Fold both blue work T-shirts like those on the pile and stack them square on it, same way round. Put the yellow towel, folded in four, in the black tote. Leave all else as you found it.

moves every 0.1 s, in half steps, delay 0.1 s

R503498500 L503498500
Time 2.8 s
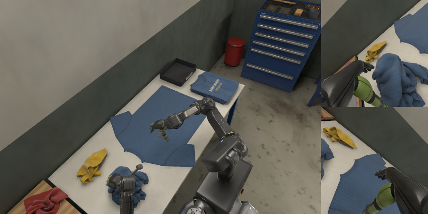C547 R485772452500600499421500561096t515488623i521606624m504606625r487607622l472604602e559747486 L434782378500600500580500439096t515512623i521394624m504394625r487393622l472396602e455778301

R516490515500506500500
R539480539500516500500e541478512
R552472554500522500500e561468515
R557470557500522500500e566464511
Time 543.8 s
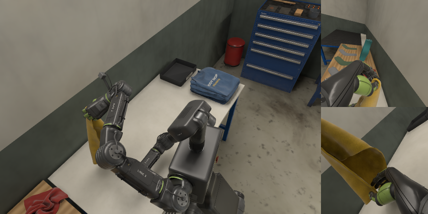C547 R409777418401509512512500599012t515534624i521561625m504562625r487558622l472560609e496782447 L405685428435564540553500585000t516457622i521443625m504445624r487447621l472445609e449670357

Rt501509498i500496499m500497500
Rt501514496i499493498m500496499l500497500
Rt501512496r500498500
Rm500497499l500498500
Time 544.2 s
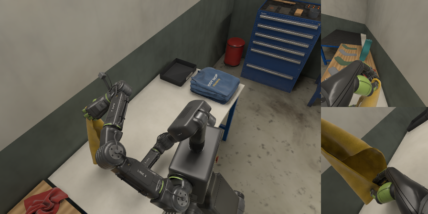C547 R409777418401509512512500599001t516542622i521557624m504558625r487556622l472558609e496782447 L405685428435564540553500585000t516457622i521443625m504445624r487447621l472445609e449670357

Rt501508497i500494498m500498499r500498500l500498500
Rm500498499
hold
Rt501508497l500499500
Rr500499500
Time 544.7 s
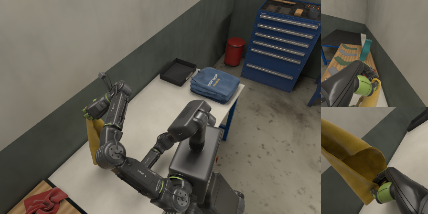C547 R409777418401509512512500599000t515542622i521557624m504556624r487554622l472556609e496782447 L405685428435564540553500585000t516457622i521443625m504445624r487447621l472445609e449670357

hold
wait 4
R500498500
hold
hold
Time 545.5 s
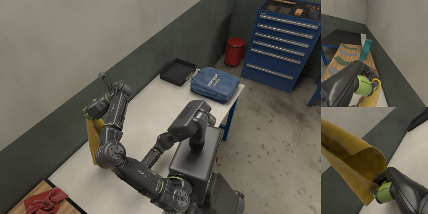C547 R408777418401509512512500599000t515543622i521557624m504556624r487553622l472555609e496782447 L405685428435564540553500585000t516457622i521443625m504445624r487447621l472445609e449670357

R503498500
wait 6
R517486517507496492500 L499498488502496493500e505492494
R531474535515492484500e529516543 L497500475505492486500e509486486
R537468543517490480500e545526544 L496498471507488485500e510484483
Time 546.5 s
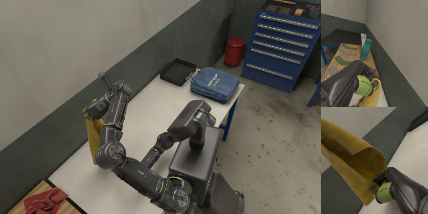C547 R409777420401511511511498599000t515543622i521557624m504556624r487553622l472555609e496782449 L405685427435565540552499585000t516457622i521443625m504445624r487447621l472445609e449670357

R537470543516490481500e539518543 L497498472505488484500e509484486
R537470543517490483500 L494500472505490484500e509486486
R534470542517490483500 L493502470505490484500e509486486
R533470541516492481500 L493502470505488486500e510486487
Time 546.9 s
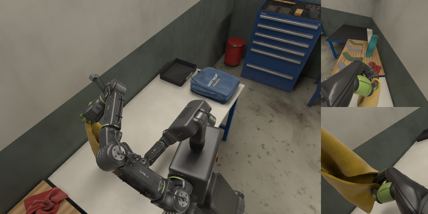C547 R417771429403524505502485599000t515543622i521557624m504556624r487553622l472555609e504785460 L404686421440571538544489589000t515457622i521443625m504445624r487447621l472445609e451666353

R534470539516492481500e523492545 L493500470505488486500e510486487
R532470533516490481500e527500533 L494504472505490484500e508490487
R526468528516490481500e515494531 L496510471505490484500e505494486
R523466525516490481500 L495514469505490484500e498500487
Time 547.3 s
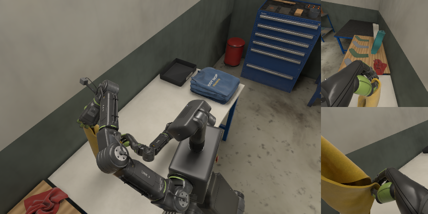C547 R424765437407538502491474596000t515543622i521557624m504556624r487553622l472555609e509783470 L402687415445576536535481592000t515457622i521443625m504444624r487447621l472445609e453663350

R522464526516492481500 L493514470505490486500e498500487
R522466526516492481500 L493514470505488486500e500496487
R522466526517490483500 L493512470505488484500e498498487
R525466527517490483500 L495512469505490484500e496500488
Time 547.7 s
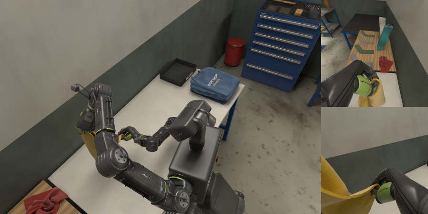C547 R429759443414551501480464591000t515543622i521557624m504556624r487553622l472555609e509779478 L400691409451580535524474593000t515457622i521443625m504444624r487447621l472445609e454662346

R523468525516490481500 L495516469504490485500e500500487
R520470520517490480500 L493522470505490486500e500498487
R517472517516490481500 L494528472507488485500e499500486
R516472515516492481500 L493534470505488484500e490506483
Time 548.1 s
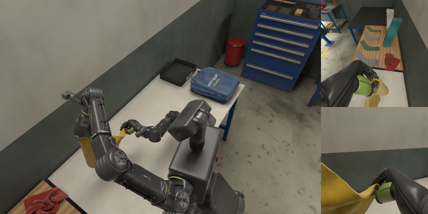C547 R433753449422562502468457584000t515543622i521557624m504556624r487553622l472555609e508772485 L399695403458584535514468594000t515457622i521443625m504444624r487447621l472445609e454662343

R516472515517490480500 L492534469505490484500e483512480
R515472517516490481500 L492534469505490484500
R516474515515492479500 L495534469505488486500
R515474514516492481500 L495534469505488486500
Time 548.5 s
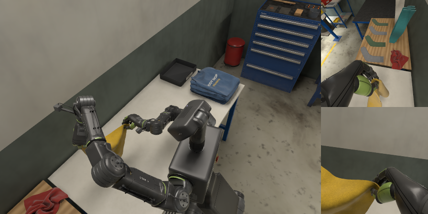C547 R437748453431573505455453576000t515543622i521557624m504556624r487553622l472555609e507765490 L397703396465587535502463593000t515457622i521443625m504444624r487447621l472445609e451664338

R515474514516490481500 L493536470505490484500
R512476509516490481500e491442532 L493544470505490484500
R505478504516490481500e490406544 L493552470505490486500
R505480504517490480500e494406539 L492556469505490486500
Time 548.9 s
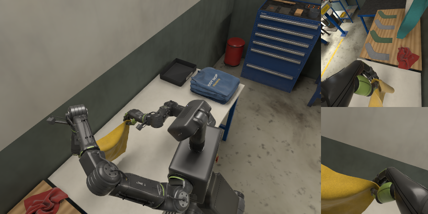C547 R440743455442581509443452567000t515543622i521557624m504556624r487553622l472555609e504756495 L396712390472589536489460591000t514457622i521443625m504444624r487447621l472445609e446668333

R507480502517490480500e495424524 L495558469505488484500
R507480502515490479500e495438514 L495558469505488484500
R507478502515490479500e496444511 L493558470507490485500
R506478501516490481500e495444506 L493558470507490485500
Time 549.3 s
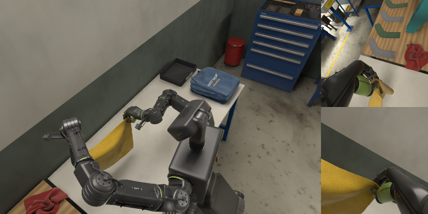C547 R441739457454587516432454556000t515543622i521557624m504556624r487553622l472555609e503739501 L394725384479590537477458588000t514457622i521443625m504444624r487447621l472445609e442674327

R506480501514492482500e496446505 L494552472505490486500
R504486502509494488500e502466506 L499532481501494492500
Rt501508497 L500510493500498497500
L503498500
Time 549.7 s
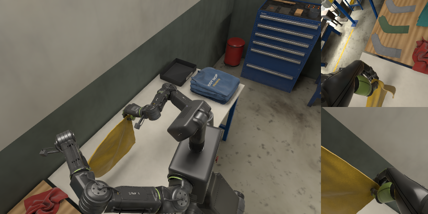C547 R442736457464591522423458548000t515543622i521557624m504556624r487553622l472555609e502728502 L393736378485591540468458585000t514457622i521443625m504444624r487447621l472445609e439680323

hold
hold
hold
hold
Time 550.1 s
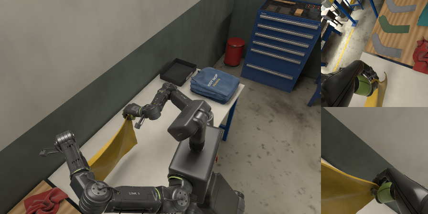C547 R442736457464591522423458547000t515543622i521557624m504556624r487553622l472555609e503728502 L393736379485591540468458585000t514457622i521443625m504444624r487447621l472445609e439680323

L501496502
hold
hold
hold
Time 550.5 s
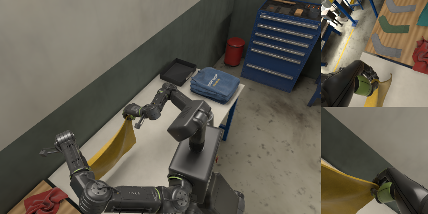C547 R442736457464591522423458547000t515543622i521557624m504556624r487553622l472555609e503728502 L393736379485591540468458585000t514457622i521443625m504444624r487447621l472445609e439680323

hold
hold
hold
hold
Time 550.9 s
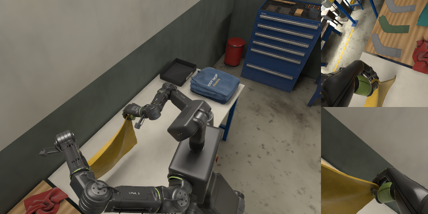C547 R442736457464591522423458547000t515543622i521557624m504556624r487553622l472555609e503728502 L393736379485591540468458585000t514457622i521443625m504444624r487447621l472445609e439680323

hold
hold
hold
hold
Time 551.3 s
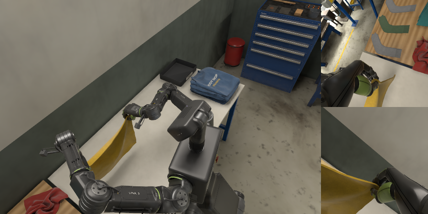C547 R442736457464591522423458547000t515543622i521557624m504556624r487553622l472555609e503728502 L393736379485591540468458585000t514457622i521443625m504444624r487447621l472445609e439680323

hold
hold
hold
hold
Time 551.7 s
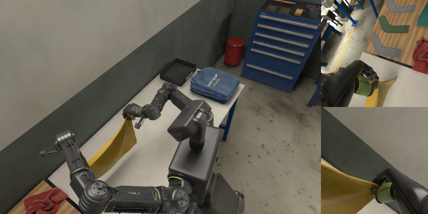C547 R442736457464591522423458547000t515543622i521557624m504556624r487553622l472555609e503728502 L393736379485591540468458585000t514457622i521443625m504444624r487447621l472445609e439680323

hold
hold
hold
hold
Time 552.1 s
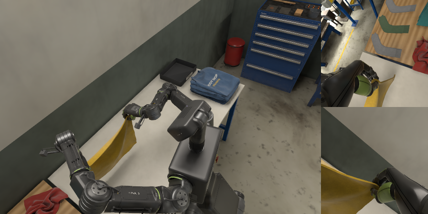C547 R442736457464591522423458547000t515543622i521557624m504556624r487553622l472555609e503728502 L393736379485591540468458585000t514457622i521443625m504444624r487447621l472445609e439680323

hold
hold
hold
hold
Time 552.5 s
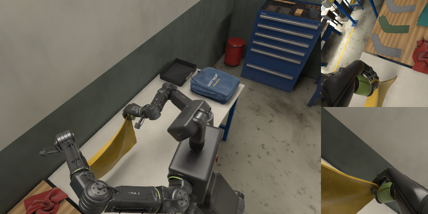C547 R442736457464591522423458547000t515543622i521557624m504556624r487553622l472555609e503728502 L393736379485591540468458585000t514457622i521443625m504444624r487447621l472445609e439680323

hold
hold
hold
hold
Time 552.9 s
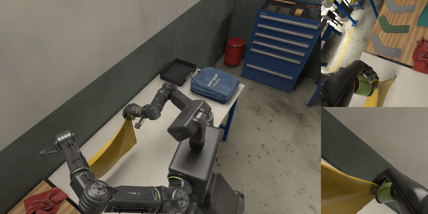C547 R442736457464591522423458547000t515543622i521557624m504556624r487553622l472555609e503728502 L393736379485591540468458585000t514457622i521443625m504444624r487447621l472445609e439680323

hold
hold
hold
hold
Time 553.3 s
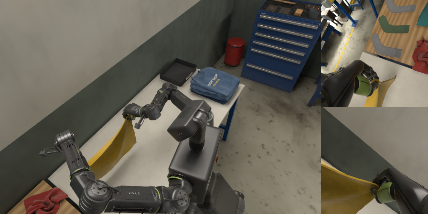C547 R442736457464591522423458547000t515543622i521557624m504556624r487553622l472555609e503728502 L393736379485591540468458585000t514457622i521443625m504444624r487447621l472445609e439680323

hold
hold
hold
hold
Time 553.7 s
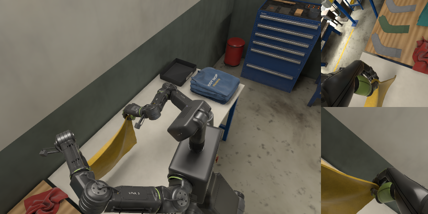C547 R442736457464591522423458547000t515543622i521557624m504556624r487553622l472555609e503728502 L393736379485591540468458585000t514457622i521443625m504444624r487447621l472445609e439680323

hold
hold
R498520501e508500504 L498520501497500500500
R494542502e516504511 L495542504493500498500
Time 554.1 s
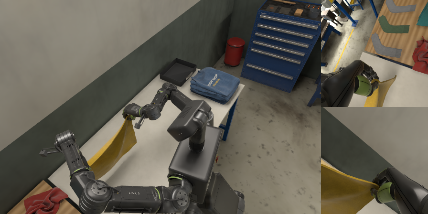C547 R442736457464591522423458547000t515543622i521557624m504556624r487553622l472555609e503728502 L393736379485591540468458585000t514457622i521443625m504444624r487447621l472445609e439680323

R491552504500502500500e512512506 L493552508493500498500
R492552506e511522504 L492550509493500498500
R492550506 L492550506493500498500
R491548504 L492548506494500499500
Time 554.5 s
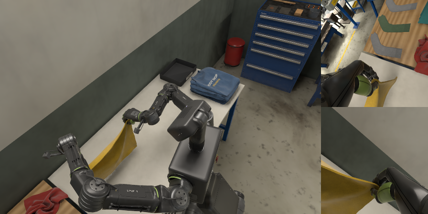C547 R439748458464591523423458548000t515543622i521557624m504556624r487553622l472555609e505731504 L390748380487593534467463587000t514457622i521443625m504444624r487447621l472445609e436684327

R481534514502500503500 L481534514500500503500
R468524524504500505500 L469522523507498502500
R461516529503500508500 L461518529511500504500e489520533
R461518529503500508500 L461518529511500504500
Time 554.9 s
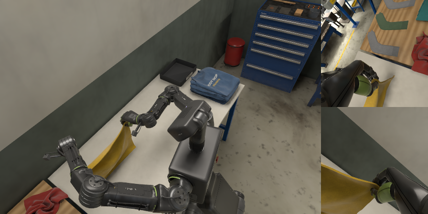C547 R434755462462589524424455547000t515543622i521557624m504556624r487553622l472555609e507736505 L385755384486592536466462586000t514457622i521443625m504444624r487447621l472445609e433689332

R464520529502500506500 L463520527511500504500
R465526526504500505500 L466524525508500504500
R466528525504500505500m500498499 L465528523505500504500
R469526523 L468526521507500502500
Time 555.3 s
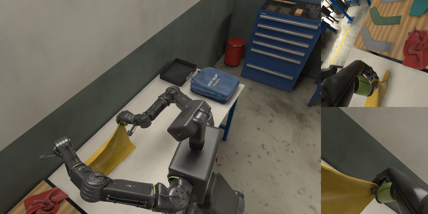C547 R425761468459587526426451546000t515543622i521557624m504556624r487553622l472555609e510739505 L376760390484590542468455584000t514457622i521443625m504444624r487447621l472445609e430695339

R482514516 L482514513
R495502504501500502500 L495502504
hold
hold
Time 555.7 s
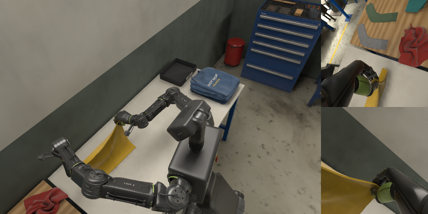C547 R421764471458587527426450546000t515543622i521557624m504556624r487553622l472555609e510740505 L372764393484588544468453582000t514457622i521443625m504444624r487447621l472445609e429699343

L503498498
hold
hold
R500498497
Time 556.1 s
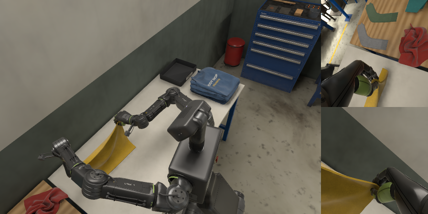C547 R421764471458587527427450546000t515543622i521557624m504556624r487553622l472555609e510741505 L372764393483588544468453582000t514457622i521443625m504444624r487447621l472445609e429699343

hold
hold
hold
hold
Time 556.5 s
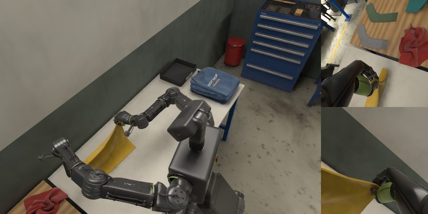C547 R421764471458587527427450546000t515543622i521557624m504556624r487553622l472555609e510741505 L373764393483588544468453582000t514457622i521443625m504444624r487447621l472445609e429699343

hold
hold
R503520500500502503500 L497520502501500502500
R504542499501504504500 L491542504
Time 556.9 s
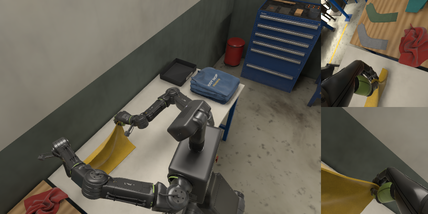C547 R421764471458586527427450546000t515543622i521557624m504556624r487553622l472555609e510741505 L372764393483588544468453582000t514457622i521443625m504444624r487447621l472445609e429699343

R503554498502504503500 L488554507503500500500
R502550499502504503500 L488552507504500502500
R503550498 L489552506e499530518
R505550496501504504500 L492548503504500502500
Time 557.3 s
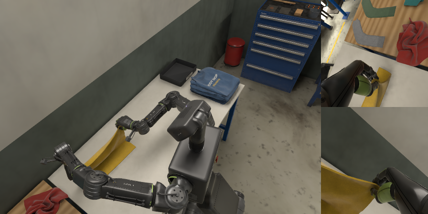C547 R421776471457585529429448548000t515543622i521557624m504556624r487553622l472555609e511747503 L369776395483587546469451581000t514457622i521443625m504444624r487447621l472445609e428706346

R513550490502504506500e502526489 L502548499505500504500
R520550487504504505500 L510550490505498504500
R521548485504504505500 L513548488507498502500
R523552483504504505500 L514552485507498502500
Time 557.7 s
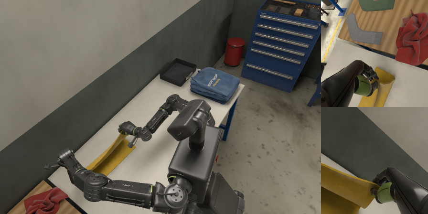C547 R424787469455583532433445549000t515543622i521557624m504556624r487553622l472555609e512753501 L369787394481585548469448580000t514457622i521443625m504444624r487447621l472445609e427710345

R523550483505504506500 L515550487507500502500
R524550485505504506500e501530484 L515550487507498502500
R522550486505504506500e501526484 L514548489507498502500
R519546486504502505500 L514546489507500502500
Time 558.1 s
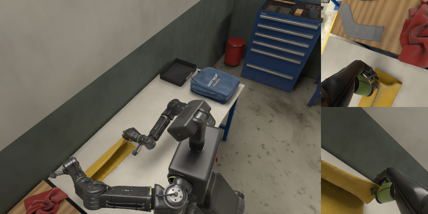C547 R428798466452580536437440549000t515543622i521557624m504556624r487553622l472555609e513760498 L372798392479582553469443576000t514457622i521443625m504444624r487447621l472445609e426715339

R513528490 L510526493504500502500
L505508496
hold
hold
hold
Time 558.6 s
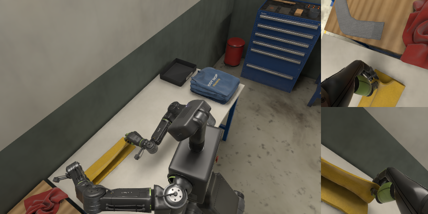C547 R430803465451579537438439548000t515543622i521557624m504556624r487553622l472555609e513764496 L373803391478581555470441575000t514457622i521443625m504444624r487447621l472445609e426717336

hold
R493480508 L492480506503500500500
R483462515 L483462515504500502500
R480454517502502499500 L477454519505500504500
R481454519 L477454519507500502500
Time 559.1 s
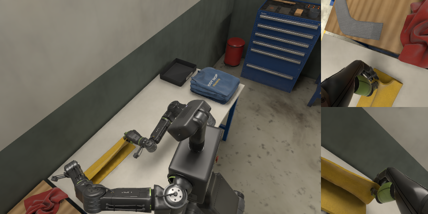C547 R428800466451579537438439548000t515543622i521557624m504556624r487553622l472555609e513762497 L371800392477580556470440574000t514457622i521443625m504444624r487447621l472445609e426717337

R480454517e490476510 L479454518507500502500
R480458517501500502500e490474510 L480458517507500502500
R480474517e492482506 L477474517
R479494518e494490502 L476494518504500502500
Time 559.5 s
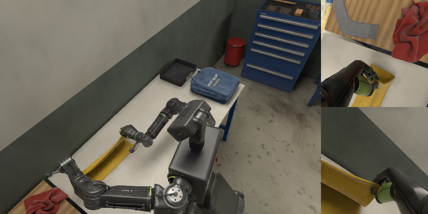C547 R424791470452579538438438548000t515543622i521557624m504556624r487553622l472555609e511757498 L366791397476577559471436571000t514457622i521443625m504444624r487447621l472445609e426715340

R475502521 L477504519504500502500
R477502517 L480502517504500502500
R487500510 L490502510
L498498501
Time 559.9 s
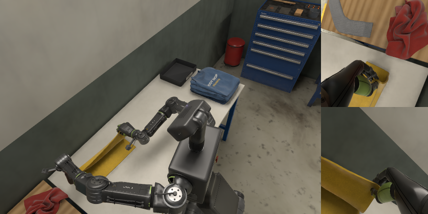C547 R418791474452579538438438548000t515543622i521557624m504556624r487553622l472555609e510756499 L360790401476575561472434570000t514457622i521443625m504444624r487447621l472445609e426719347

L503496498501500502500
hold
hold
hold
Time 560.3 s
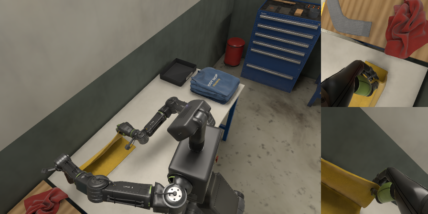C547 R418790474451578538438438548000t515543622i521557624m504556624r487553622l472555609e510756499 L360790401475574562472433569000t514457622i521443625m504444624r487447621l472445609e426720347

hold
R503498500
hold
hold
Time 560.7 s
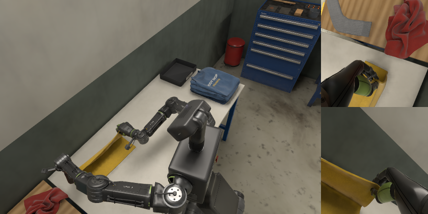C547 R418791475451579538438438548000t515543622i521557624m504556624r487553622l472555609e510756499 L360791401475574562472433569000t514457622i521443625m504444624r487447621l472445609e426720348

hold
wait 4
R514512489 L514512489
R526526481 L526526481e497494470
R531532475 L531530475
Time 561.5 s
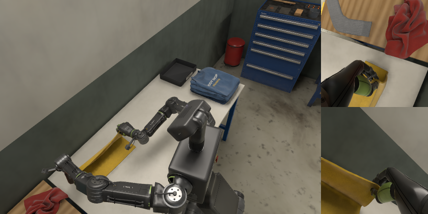C547 R419792474451579538438438548000t515543622i521557624m504556624r487553622l472555609e510757498 L361792401475574562472433569000t514457622i521443625m504444624r487447621l472445609e426720346

R529528476500500500500 L531528475
R527530480 L527528480
R524530485501500502500e504512492 L523530483500500500500
R521530485 L521530485
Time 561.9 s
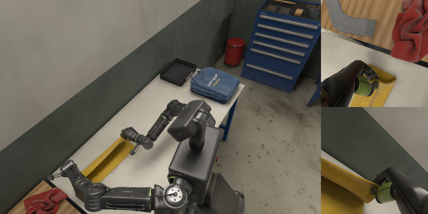C547 R425799469451579538438438548000t515543622i521557624m504556624r487553622l472555609e512762497 L366799396475574562472433569000t514457622i521443625m504444624r487447621l472445609e426718338

R521530485501500502500 L521528485
R521530485501500502500 L523528483
R521528485502500503500 L524526485
R521532485502500503500 L521528485
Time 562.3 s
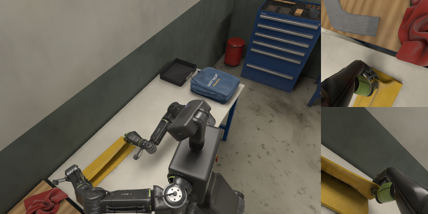C547 R429806466450578539439437548000t515543622i521557624m504556624r487553622l472555609e513765495 L371805393475574562472433569000t514457622i521443625m504444624r487447621l472445609e425719334

R520532487504500505500 L519530486
R519534489 L518530487
R518532487502500503500e500516487 L516526488
R511518492 L511514492
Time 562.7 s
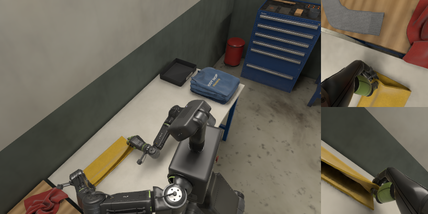C547 R433813463448575541440434546000t515543622i521557624m504556624r487553622l472555609e515770492 L375812390475574562472433569000t514457622i521443625m504444624r487447621l472445609e426722331

hold
L503498500
hold
hold
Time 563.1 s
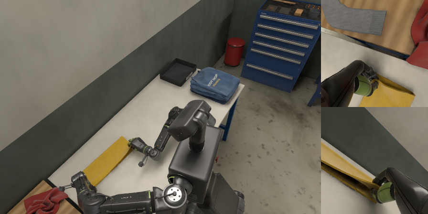C547 R434815462448575541441433546000t515543622i521557624m504556624r487553622l472555609e515771491 L376815389475574562472433569000t514457622i521443625m504444624r487447621l472445609e426723330

hold
R503498500
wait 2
R501496502 L501496502t502490497
R498494504t501502499i500497499m501500500r500503500l500502500 L501492504t502495499i499504499m501500500r500498500l500498500
R498494504t500493501i500503500m500505501r500508500l500507500 L501492504t501505501i500498500m500495501r500493500l500494500
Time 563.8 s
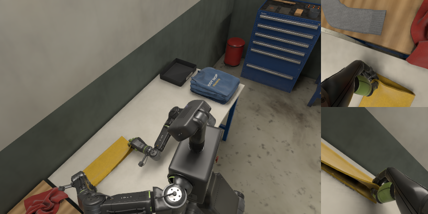C547 R434815463448575541441433546000t515543622i521557624m504556624r487553622l472555609e515771491 L376814389475574562472433569000t514457622i521443625m504444624r487447621l472445609e426723330

R498494504t500487503i500507501m500508501r500511500l500508500 L501492504t501511502i500494500m500493501r500491500l499490500
R498494504t500483503i500510501m500510501l500511500 L501492504t501517502i500490500m500489501r500491500l500491500
R498494501t500488502r500508500l500508500 L501490504m500492500r500491500l500492500
R502496499t500494500i500504500 L503494500t500507500m500496500l501494500
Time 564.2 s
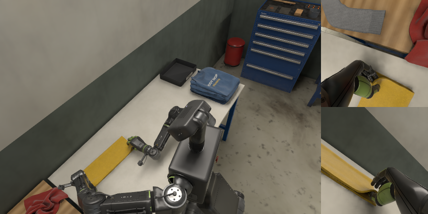C547 R433814463448575541441433546020t515530624i521565625m504565625r487564622l472565609e515770491 L375813390475574562472433569019t515470624i521436625m504435625r487438621l472435609e426722331

R506496495e500500500 L504496495i500499500e500494503
R508498494 L504498492
R509498496 L507496492
R509498496 L507498492
